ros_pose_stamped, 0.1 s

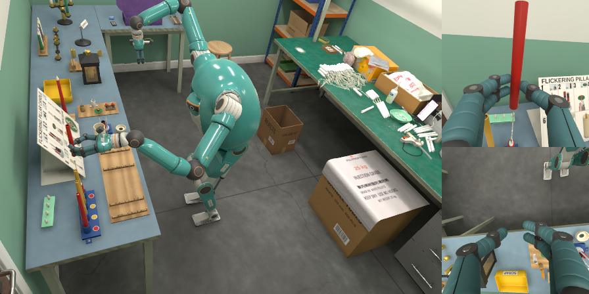R 359 -429 285, -8 -12 -99, 6 99 -12, 26, tips 0 -22 145, 12 21 146, -12 21 146. L 728 322 340, 98 -15 -13, -15 -99 1, 11, tips 0 14 145, 12 -13 146, -12 -14 146. Base. Camera 605 1335 1260, -33 -66 -67, -94 32 14
right_pose: {position: {x: 0.3590, y: -0.4287, z: 0.2850}, orientation: {x: -0.032, y: -0.997, z: 0.061, w: 0.039}}
right_gripper: {position: 0.0256}
right_thumb: {thumb_x: 0.0000, thumb_y: -0.0220, thumb_z: 0.1453}
right_index: {index_x: 0.0115, index_y: 0.0207, index_z: 0.1463}
right_middle: {middle_x: -0.0115, middle_y: 0.0207, middle_z: 0.1463}
left_pose: {position: {x: 0.7276, y: 0.3222, z: 0.3398}, orientation: {x: 0.750, y: -0.054, z: 0.657, w: 0.054}}
left_gripper: {position: 0.0110}
left_thumb: {thumb_x: 0.0000, thumb_y: 0.0142, thumb_z: 0.1448}
left_index: {index_x: 0.0115, index_y: -0.0134, index_z: 0.1461}
left_middle: {middle_x: -0.0115, middle_y: -0.0144, middle_z: 0.1458}
base: {forward: 0.0000, left: 0.0000, turn_left: 0.000}

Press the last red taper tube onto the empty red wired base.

right_pose: {position: {x: 0.3589, y: -0.4288, z: 0.2850}, orientation: {x: -0.032, y: -0.997, z: 0.061, w: 0.039}}
right_gripper: {position: 0.0259}
right_thumb: {thumb_x: 0.0000, thumb_y: -0.0225, thumb_z: 0.1451}
right_index: {index_x: 0.0115, index_y: 0.0210, index_z: 0.1463}
right_middle: {middle_x: -0.0115, middle_y: 0.0210, middle_z: 0.1463}
left_pose: {position: {x: 0.7287, y: 0.3224, z: 0.3368}, orientation: {x: 0.750, y: -0.054, z: 0.657, w: 0.054}}
left_gripper: {position: 0.0000}
left_thumb: {thumb_x: 0.0000, thumb_y: -0.0093, thumb_z: 0.1328}
left_index: {index_x: 0.0115, index_y: 0.0056, index_z: 0.1376}
left_middle: {middle_x: -0.0115, middle_y: 0.0037, middle_z: 0.1383}
base: {forward: 0.0001, left: 0.0000, turn_left: 0.000}
